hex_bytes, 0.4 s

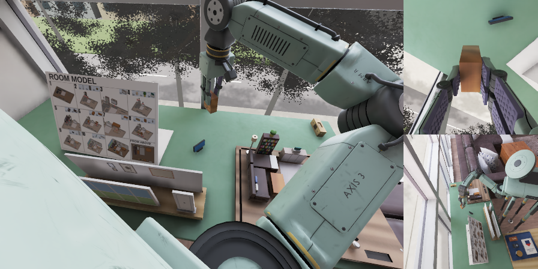R 33 306 458, -7 99 14, -88 1 -47, 27. Base. Head 34 48. Camera 515, 0 74 67, 100 0 0

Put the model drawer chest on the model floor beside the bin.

C975295DD8D77F8DABDC3800800800800800
